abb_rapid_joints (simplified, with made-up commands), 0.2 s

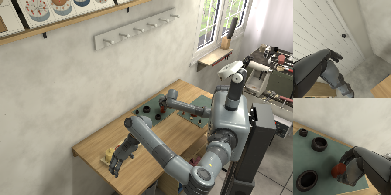R joints -10 25 3 111 -6 -81 59, 453 -474 931, 0 -1 -100, 55 -84 1, 34, tips 12 22 123, 26 71 124, 6 72 124, -14 43 56. L joints 76 96 -59 113 -108 97 -92, 506 341 1230, 0 -1 -100, -56 -83 1, 96, tips 17 13 122, 29 -106 123, 6 -107 125, -18 -107 121. Torso joints 773. Camera 237 1042 2169, 18 -78 -60, -97 -24 2
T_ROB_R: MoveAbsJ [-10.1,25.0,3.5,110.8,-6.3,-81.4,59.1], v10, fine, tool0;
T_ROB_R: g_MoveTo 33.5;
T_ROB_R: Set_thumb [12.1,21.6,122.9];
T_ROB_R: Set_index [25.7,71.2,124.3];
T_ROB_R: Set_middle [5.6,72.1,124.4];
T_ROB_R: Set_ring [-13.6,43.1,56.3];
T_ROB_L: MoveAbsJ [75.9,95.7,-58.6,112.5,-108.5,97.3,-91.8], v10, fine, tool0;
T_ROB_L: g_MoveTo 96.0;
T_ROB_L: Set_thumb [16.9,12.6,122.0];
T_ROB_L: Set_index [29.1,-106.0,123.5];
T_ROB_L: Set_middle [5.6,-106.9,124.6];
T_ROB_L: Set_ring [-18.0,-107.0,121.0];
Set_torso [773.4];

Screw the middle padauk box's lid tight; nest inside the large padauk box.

T_ROB_R: MoveAbsJ [-10.4,25.2,3.4,110.8,-6.0,-80.5,58.5], v20, fine, tool0;
T_ROB_R: g_MoveTo 18.7;
T_ROB_R: Set_thumb [20.4,57.4,110.3];
T_ROB_R: Set_index [23.8,52.6,119.3];
T_ROB_R: Set_middle [5.6,53.3,117.7];
T_ROB_R: Set_ring [-13.4,42.6,56.7];
T_ROB_L: MoveAbsJ [75.9,95.7,-58.6,112.3,-108.5,97.3,-91.9], v20, fine, tool0;
